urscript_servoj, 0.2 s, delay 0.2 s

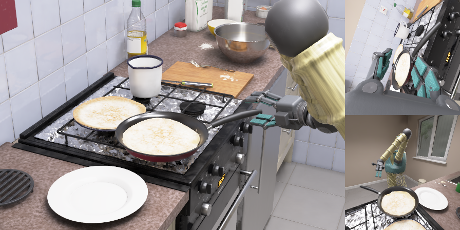R joints 150 29 -100 129 -39 75 -54, 109 -920 187, 42 -87 -24, -24 14 -96, 60. Torso joints 553. Camera 870 371 904, -32 -83 -45, -93 36 1
servoj([2.6199, 0.5041, -1.7448, 2.2438, -0.6808, 1.3146, -0.9502])
rq_move(117)
set_torso([0.553])

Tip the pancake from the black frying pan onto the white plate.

servoj([2.6339, 0.6123, -1.7079, 2.1913, -0.5818, 1.4601, -1.0636])
